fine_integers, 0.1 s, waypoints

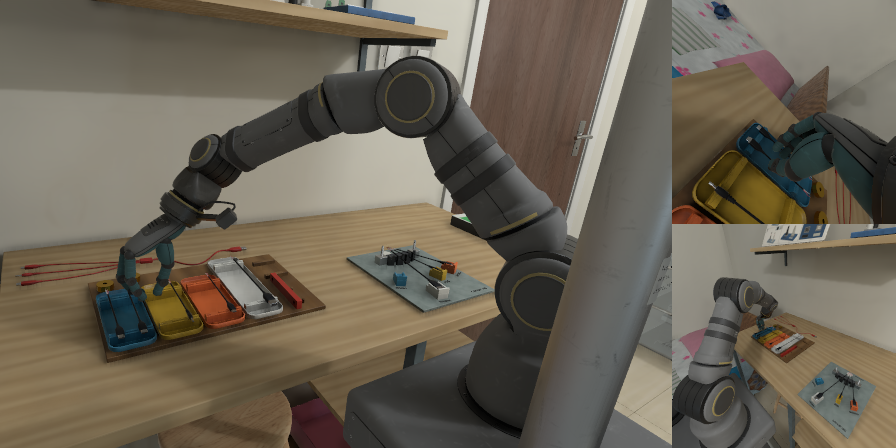R 453 355 70, -1 0 -100, 3 100 0, 9, tips 12 29 104, 20 50 105, 5 51 105. Base. Camera -179 476 409, 77 -54 -33, -55 -83 9
45283,35537,7036,-506,-31362,28,940,1235,2858,10436,1968,5048,10511,494,5069,10491,0,0,0

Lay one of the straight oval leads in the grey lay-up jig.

46306,40046,5895,-383,-31440,36,956,1238,2846,10439,1970,5066,10517,592,5078,10498,21,1,8
